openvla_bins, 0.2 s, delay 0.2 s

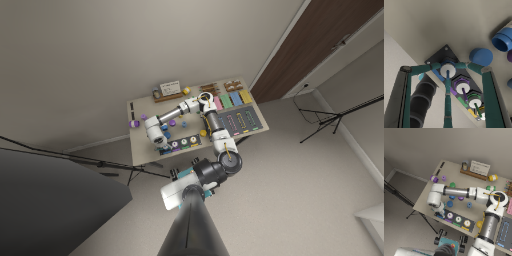R -207 144 992, 0 36 93, 79 -58 22, 45, tips 0 -29 199, 25 14 200, -25 14 199. Camera 1016, 0 -36 -93

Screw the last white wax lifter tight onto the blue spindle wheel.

129 129 128 128 97 46 66 128 128 128 128 128 128 128 128 128
